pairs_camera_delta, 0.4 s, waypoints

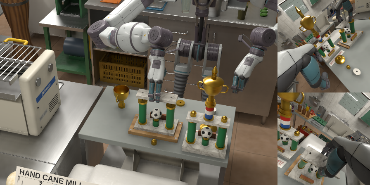R 80 7 1815, -1 81 58, -27 56 -78, 50, tips 21 21 153, 34 91 155, 9 92 154. L 456 -14 1852, -1 81 59, 57 -48 67, 29, tips 24 -24 133, 24 -92 135, 9 -54 93. Base. Camera 1273, 0 -81 -58

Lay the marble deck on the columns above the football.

R: position x=+0 y=+17 z=+12 rotation rx=-0.1 ry=+0.0 rz=+0.0 grip=-15 thumb thumb_x=+3 thumb_y=+27 thumb_z=-6 index index_x=-2 index_y=-15 index_z=-3 middle middle_x=-1 middle_y=-12 middle_z=-3 | L: position x=+0 y=-1 z=+0 grip=+1 thumb thumb_x=+0 thumb_y=+1 thumb_z=+0 index index_x=+0 index_y=+0 index_z=+0 middle middle_x=+0 middle_y=+0 middle_z=+0 | base forward=+0 left=+0 turn_left=+0.0
